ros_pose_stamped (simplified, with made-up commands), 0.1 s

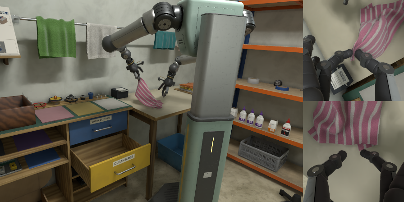R 582 43 850, 8 27 -96, 100 -6 7, 26, tips 0 -22 145, 23 102 129, 0 21 147, -23 102 129. L 623 251 985, 32 -51 -80, -86 19 -47, 1, tips 0 11 144, 23 -78 145, 0 -8 145, -23 -78 145. Base. Camera -994 540 1286, 93 -23 -29, -23 -97 6
right_pose: {position: {x: 0.5823, y: 0.0433, z: 0.8496}, orientation: {x: -0.716, y: -0.683, z: -0.125, w: 0.070}}
right_gripper: {position: 0.0255}
right_thumb: {thumb_x: 0.0000, thumb_y: -0.0224, thumb_z: 0.1452}
right_index: {index_x: 0.0230, index_y: 0.1024, index_z: 0.1292}
right_middle: {middle_x: 0.0000, middle_y: 0.0209, middle_z: 0.1466}
right_ring: {ring_x: -0.0230, ring_y: 0.1024, ring_z: 0.1288}
left_pose: {position: {x: 0.6229, y: 0.2507, z: 0.9850}, orientation: {x: 0.550, y: -0.772, z: 0.317, w: 0.020}}
left_gripper: {position: 0.0013}
left_thumb: {thumb_x: 0.0000, thumb_y: 0.0109, thumb_z: 0.1438}
left_index: {index_x: 0.0230, index_y: -0.0776, index_z: 0.1453}
left_middle: {middle_x: 0.0000, middle_y: -0.0081, middle_z: 0.1450}
left_ring: {ring_x: -0.0230, ring_y: -0.0782, ring_z: 0.1453}
base: {forward: 0.0000, left: 0.0000, turn_left: 0.000}

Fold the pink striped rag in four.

right_pose: {position: {x: 0.5861, y: 0.0605, z: 0.8311}, orientation: {x: -0.710, y: -0.689, z: -0.119, w: 0.088}}
right_gripper: {position: 0.0259}
right_thumb: {thumb_x: 0.0000, thumb_y: -0.0218, thumb_z: 0.1451}
right_index: {index_x: 0.0230, index_y: 0.1024, index_z: 0.1293}
right_middle: {middle_x: 0.0000, middle_y: 0.0204, middle_z: 0.1465}
right_ring: {ring_x: -0.0230, ring_y: 0.1022, ring_z: 0.1292}
left_pose: {position: {x: 0.6230, y: 0.2508, z: 0.9849}, orientation: {x: 0.550, y: -0.772, z: 0.317, w: 0.020}}
left_gripper: {position: 0.0000}
left_thumb: {thumb_x: 0.0000, thumb_y: 0.0062, thumb_z: 0.1419}
left_index: {index_x: 0.0230, index_y: -0.0782, index_z: 0.1449}
left_middle: {middle_x: 0.0000, middle_y: -0.0011, middle_z: 0.1420}
left_ring: {ring_x: -0.0230, ring_y: -0.0784, ring_z: 0.1453}
